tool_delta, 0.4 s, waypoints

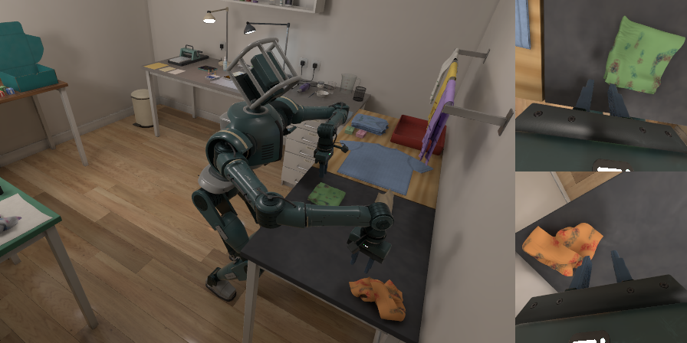R 372 753 609, 1 100 1, -75 0 66, 36. L 350 762 1126, 11 99 -7, -51 0 -86, 27. Base. Camera 1592, 4 57 82, 100 -6 0

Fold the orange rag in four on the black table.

R525481512500501517500 L500500500 B500500500
